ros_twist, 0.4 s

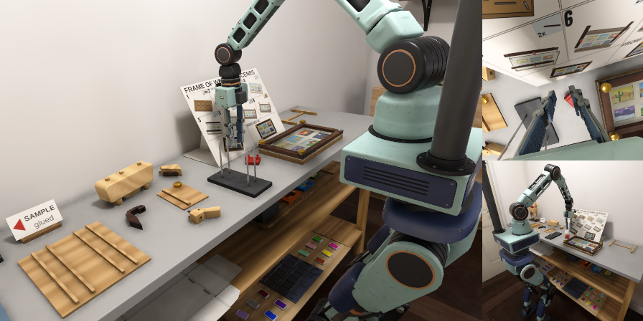R 562 -4 89, -1 -1 -100, -1 -100 1, 34. Base. Camera -167 747 477, 63 -66 -41, -74 -66 -6

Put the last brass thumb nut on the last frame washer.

twist: {linear: {x: 0.020, y: 0.286, z: -0.028}, angular: {x: -0.01, y: 0.00, z: 0.52}}
gripper: {position: 0.034}
cmd_vel: {linear: {x: 0.000, y: 0.000}, angular: {z: 0.000}}
